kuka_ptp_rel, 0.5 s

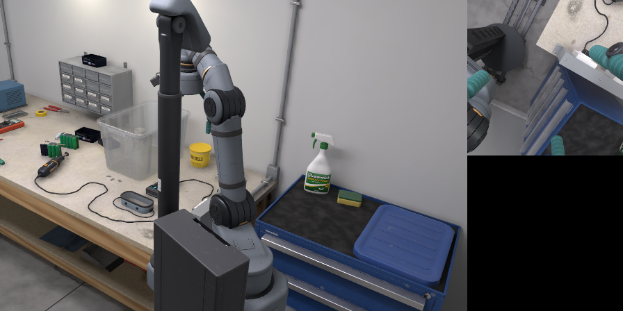R joints -62 -23 7 55 -74 164 11, 154 398 415, 0 0 -100, 0 100 0, 128. Torso joints 871. Base. Camera -582 -593 956, 62 65 -44, 75 -66 8

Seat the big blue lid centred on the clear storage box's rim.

PTP_REL {A1 3.87, A2 -1.86, A3 -2.45, A4 4.38, A5 6.33, A6 -7.43, A7 3.10}
GRIP(88.0)
SET_base({forward 0.2, left -0.3, turn_left 0.00})
